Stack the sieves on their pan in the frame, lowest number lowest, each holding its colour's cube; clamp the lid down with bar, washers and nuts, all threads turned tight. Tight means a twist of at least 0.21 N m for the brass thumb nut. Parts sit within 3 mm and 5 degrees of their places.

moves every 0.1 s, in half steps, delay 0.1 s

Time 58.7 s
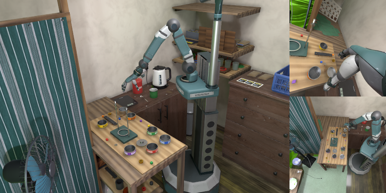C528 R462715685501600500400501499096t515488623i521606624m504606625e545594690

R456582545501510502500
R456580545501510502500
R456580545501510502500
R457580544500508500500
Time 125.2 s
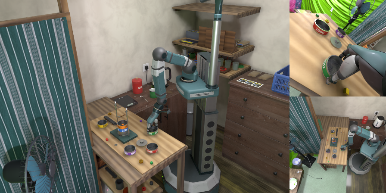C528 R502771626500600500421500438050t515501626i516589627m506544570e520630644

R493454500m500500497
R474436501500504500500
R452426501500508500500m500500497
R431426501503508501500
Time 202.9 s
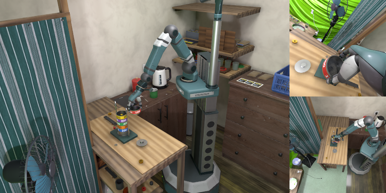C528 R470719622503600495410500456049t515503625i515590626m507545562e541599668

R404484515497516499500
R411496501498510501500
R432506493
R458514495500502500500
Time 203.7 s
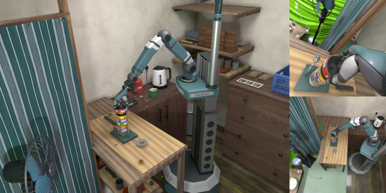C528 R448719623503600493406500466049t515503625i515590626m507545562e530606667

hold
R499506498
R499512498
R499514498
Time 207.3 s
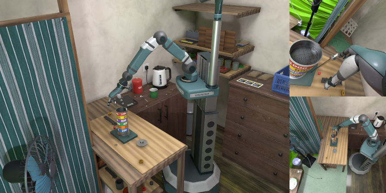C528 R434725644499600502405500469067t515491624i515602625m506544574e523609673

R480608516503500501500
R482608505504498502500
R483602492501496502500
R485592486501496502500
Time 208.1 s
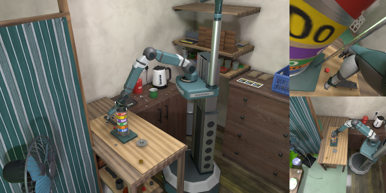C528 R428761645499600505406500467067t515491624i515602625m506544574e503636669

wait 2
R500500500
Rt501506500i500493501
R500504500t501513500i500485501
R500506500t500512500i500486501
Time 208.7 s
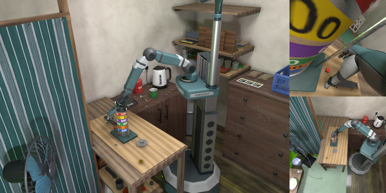C528 R428762645498600505406500467064t515493624i515601625m506544574e503637669

R500508500t500511500i500489500
R500510500t500512500i500489500
R498514501t500513500i500490500
R498518501t500511500i500489500
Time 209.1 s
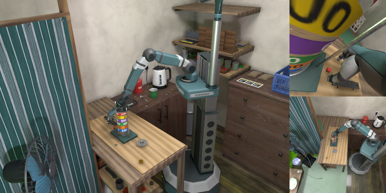C528 R428763645498600505406500467041t515508625i515584626m506544574e503638669

R499522503t500510500i500495500
R501524502i500494500
R501532502t500502500
R500536500t500499500i500498500
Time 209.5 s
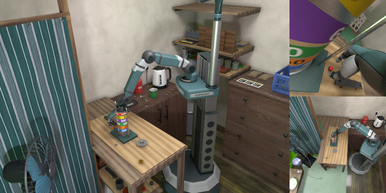C528 R427768645498600505406500467024t515520625i515575626m506543574e501642669

R498530501t500506499i500491499m500500499
R498518501t500501500i500498500m500500501
R501508502t500507499i500493499m500500499
R500502500t500499500i500503500m500500501
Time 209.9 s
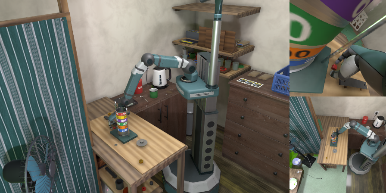C528 R427774645498600505406500467017t515523624i515569626m506543574e499647668

R500500500
hold
Rt500504500i500495500
Ri500495500
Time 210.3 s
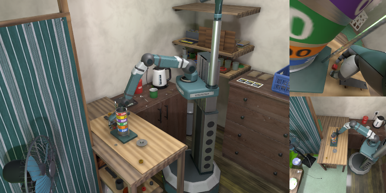C528 R427774645498600505406500467019t515523624i516571625m506543574e499647668

Ri500495500
Rt500504500i500495500
Ri500495500
Rt500503500i500495500
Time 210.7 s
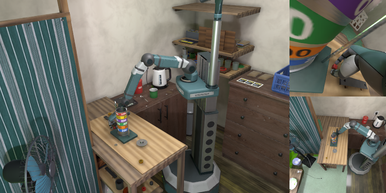C528 R427774645498600505406500467011t515528624i516565626m506543574e499647668

Rt500503500i500494500
Rt500503500i500494500
Rt499503500i500494500
Rt500502500i501496499
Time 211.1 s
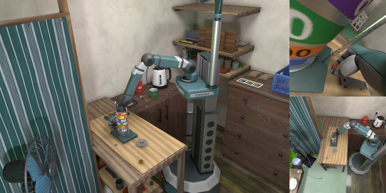C528 R427774645498600505406500467005t516531624i516559626m506543574e499647668

Rt501508498i502491497m500500498
Rt501514495i502487494m500500497
Rt501516495i502486494
R500498500t501517495i502485494m500500497
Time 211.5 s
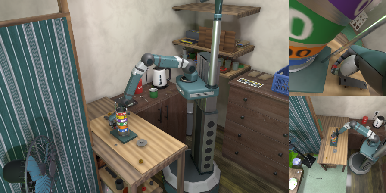C528 R427774645498600505406500467003t515532624i516557625m506543572e499647668

R500490500m500500497
R501472502t502516495m500500497
R508452504i503484494m500500497
R522430514
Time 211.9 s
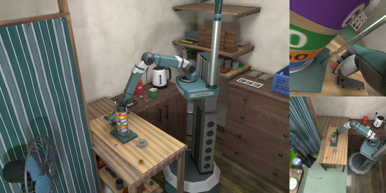C528 R427772645498600505406500467003t515533624i516557625m506544569e500645668

R536416521500502500500m500500497
R549408525502502499500
R555408523502500496500m500500497
R553408514502498496500
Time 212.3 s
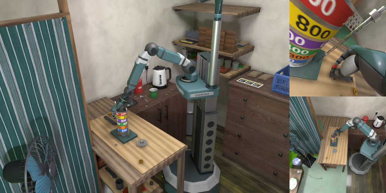C528 R434755649498600505405500467003t515533624i517557625m506544566e507628671

R549408505502496496500m500501497
R548406492502494496500
R546406478502492496500
R539408461502488496500
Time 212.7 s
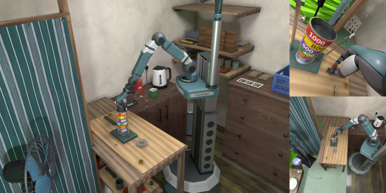C528 R446734649500600506407502464003t515533624i517557625m506545563e520611674

R530414445504486495500
R516424428504482495500
R503440416502482496500
R489464413502484496500
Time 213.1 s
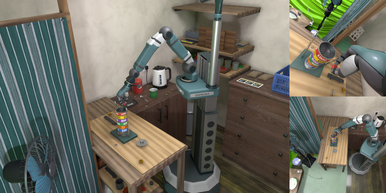C528 R451716638501600509411505454003t515533624i517557625m506545563e533602673

R481486419501486497500
R484504441
R491514465500496500500
R497512485
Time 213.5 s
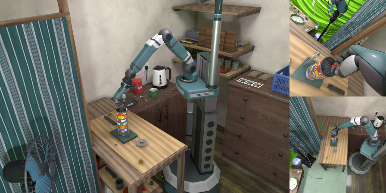C528 R448714624502599510415507448003t515533624i517557625m506545563e531604668

hold
hold
hold
R500512500
R500528500
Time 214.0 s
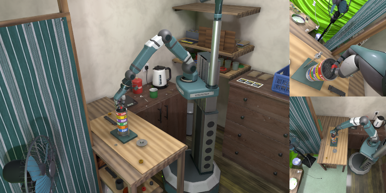C528 R447715623502600510416507447003t515533624i517557625m506545563e530606667

R499536498500500500500
R500536500
R500528500
R501520502
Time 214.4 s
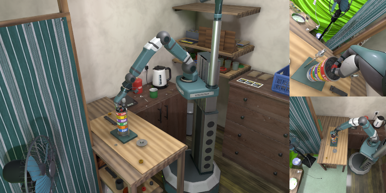C528 R447722622502600510416507447003t515533624i517557625m506545563e527608665

hold
R500502500t503516495
hold
hold
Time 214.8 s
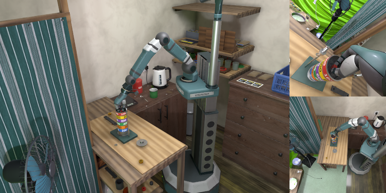C528 R447724622502600510416507447003t516533624i517557625m506545563e526610664

Rt501508498i501492498
Rt499500500i500500501
Rt499498500i500502500
Rt500496500i500504499
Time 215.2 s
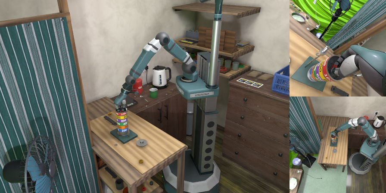C528 R447724622502600510416507447004t516532624i516558626m506545563e526610664

Rt500496500
hold
Rt499500500i499503500m500499504
hold
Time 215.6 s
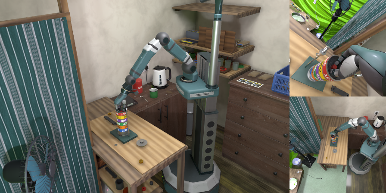C528 R447724622502600510416507447010t516528624i516562625m506545563e526610664

R500486500i499502500m500499508
R500464500
R497448485500498500500
R491448455500494500500m500500502
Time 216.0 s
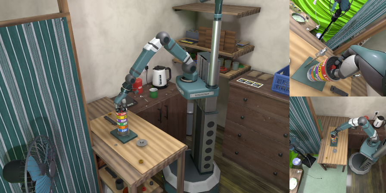C528 R447723622502600510416507447010t515529624i516564625m506543569e527608665

R488470426498490501500m500500502
R493506408496490501500m500500502
R509538407496490501500m500500502
R529560419494492502500m500500502
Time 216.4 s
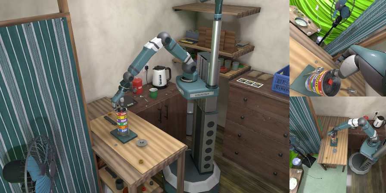C528 R445715609501600509419506442010t515529624i515565625m506543572e528610661

R550572439494492502500
R565578460494494502500
R575580478494494502500
R579580487496494501500
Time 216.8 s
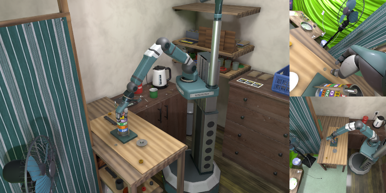C528 R454729596500600505422503437010t515529624i515565625m506543574e526616652

R579578495496496501500
R579580499494496499500
R576578501496496501500
R572572502497494499500
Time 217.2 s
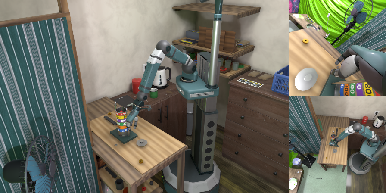C528 R470746594500600501424501434010t515529624i515565625m506543574e526620647

R556562503499494498500
R537550501
R520534501500498500500
hold
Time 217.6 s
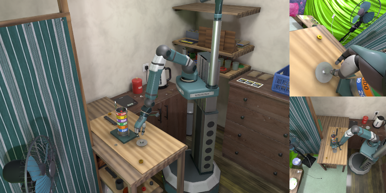C528 R481760595500600500427500432010t515529624i515565625m506543574e525626641

hold
hold
hold
R500514500t500494500i500506500
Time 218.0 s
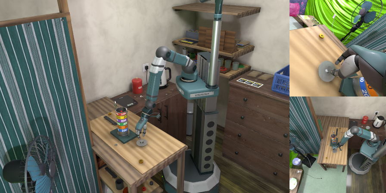C528 R482761595500600500427500431010t515529624i515565625m506543574e525627640

R500528500t500489500i500511500
R500540500
R499544498t500494500
R500534500
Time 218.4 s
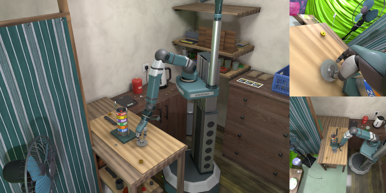C528 R482768595500600500427500431024t515519624i515575625m506543574e523631639

R500520500
hold
hold
hold
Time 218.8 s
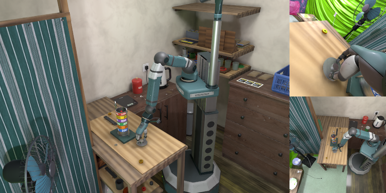C528 R482771594500600500427500431026t515518624i515576625m506543574e522636637

Rt500513500i500488500
hold
Rt500512500i500488500
Rt500509500i500491500
Rt501506498i501492498m500500499
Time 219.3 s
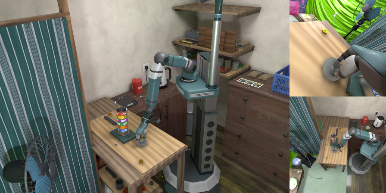C528 R482771594500600500427500431010t515529625i515565626m506543574e522636637

Rt502515495i503484494m500500497
Rt503524490i505475489
Rt502525490i504477490m500500497
Rt502526490i502475490m500500497
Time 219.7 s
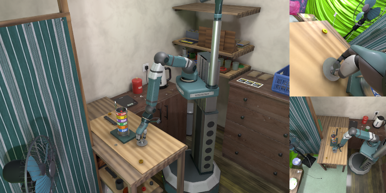C528 R482771594500600500427500431008t515530624i518563625m506543572e522636637

R500496500t504525491m500500497
R498484501m500500497
R499464503
R497440509500502500500t506526490m500500497
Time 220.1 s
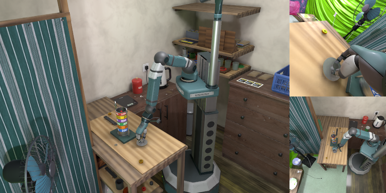C528 R482770595500600500427500431007t514531624i518563626m506543568e522635638

R495418521500504500500
R491408533499508498500m500500497
R488406542499510498500
R487408545499512498500
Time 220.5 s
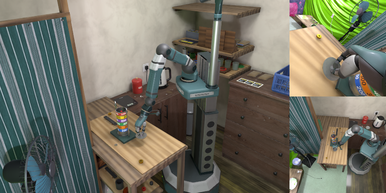C528 R481755598500600500425500434007t516531624i518563626m506543565e527622644

R486408546499514498500m500501498
R484410547499514498500
R481412550499514498500
R477412552499516498500
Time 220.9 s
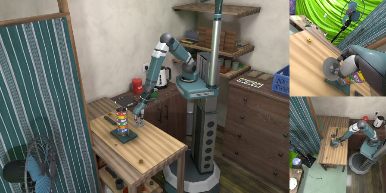C528 R479738606501600498420499440007t516531624i518563626m506544563e534607656

R473414553498518497500
R465420551498518497500
R451426548497520499500
R431440540497520499500
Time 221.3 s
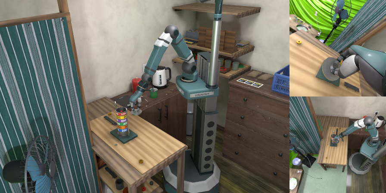C528 R473718618502600496413500451007t516531624i518563626m506544563e543598668

R413460528499518498500
R408482515499516498500
R412500500497512499500
R435514494
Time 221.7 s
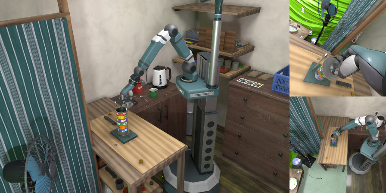C528 R457709624503600494407500463007t516531624i518563626m506544563e540598671

R461520496
R482516498
R493508500500500500500
hold
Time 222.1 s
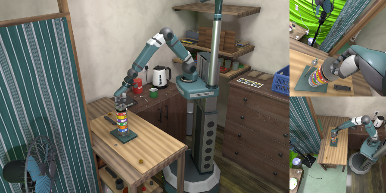C528 R448712623503600493406500466007t516531624i518563626m506544563e533603669

hold
Rt504525491m500501500
R501502502
R501510502
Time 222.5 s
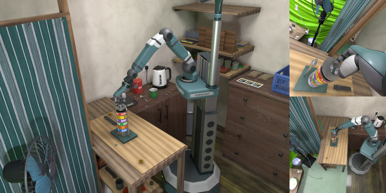C528 R447712623503600493406500466008t517531624i518563626m506545563e533603669

R503514501
R501512502
R499508503
R499504506498502501500
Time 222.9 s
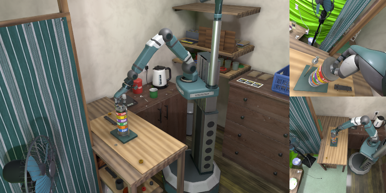C528 R448715623503600493406500466008t517531624i518563626m506545563e532604668

R498504504501498502500
R498506501507492503500
R501508497509488503500
R503508493508486504500
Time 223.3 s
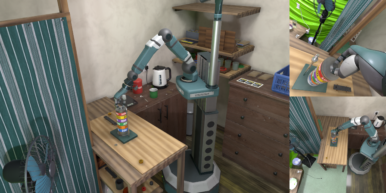C528 R447716624502600496407500463008t518531624i518563626m506545563e531604668

R504506495507488503500
hold
hold
R500502500t502519494i501480493
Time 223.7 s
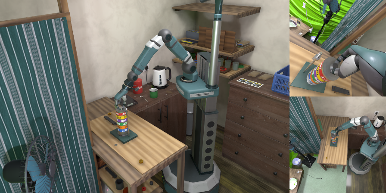C528 R448717623500600500410500457008t518531624i518563626m506545563e530605667

Rt501507498i500493498
Rt500499500i500501500
R500500500t500497500i501503500
Rt500495500i501505500
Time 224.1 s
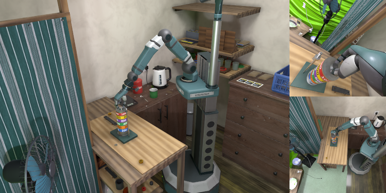C528 R448717623500600500410500457010t518529624i517564626m506545563e530605667

Rt499489500i500511500m500499505
Rt498491500i499509500m500498507
Rt498494500i498505500m500498507
Rm500500506
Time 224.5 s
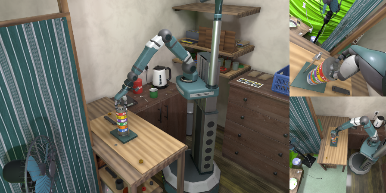C528 R448718623500600500410500457023t517521624i517573626m506544567e530605667

Rt499500500m500500505
R500496500
R500476500
R496456505
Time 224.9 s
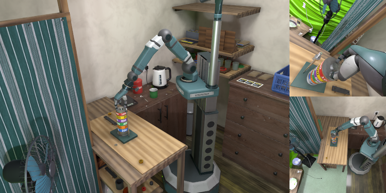C528 R448717623500600500410500457024t515519624i516574626m506543574e530605667

R476458529501506502500
R452476554501512502500
R438508572503514501500
R438538576503514501500
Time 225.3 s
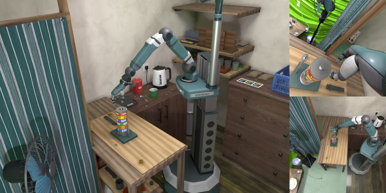C528 R441710630499600500408499462024t515519624i516574626m506543574e532603671

R447558575503512501500
R453568573504510502500
R455574569504510502500
R459580567502510503500
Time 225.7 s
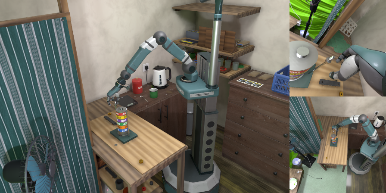C528 R431722645499600503405500470024t515519624i516574626m506543574e522610674

R462584565502510503500
R464586564503508501500
R466586560503508501500
R468586559504506502500
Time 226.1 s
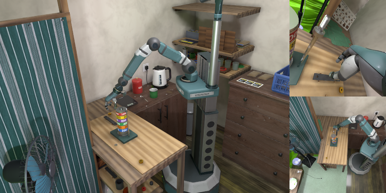C528 R423740658499600504403500476024t515519624i516574626m506543574e511621677

R470582555504506502500
R474576547501506502500
R482560534501506502500
R490544521
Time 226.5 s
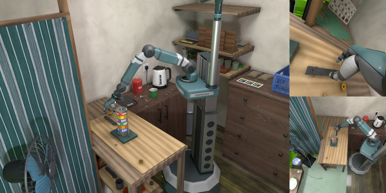C528 R417757669499600506402500480024t515519624i516574626m506543574e502635681

R495522511
R501508504
hold
hold
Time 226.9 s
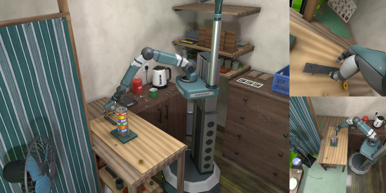C528 R416761671499600506402500481024t515519624i516574626m506543574e499640682

R500500500
Rt500497501i500505501m500500505
Rt500487502i502515502m499502521
Rt500477500i504524500m498523542
Rt500474498i507522498m500555545
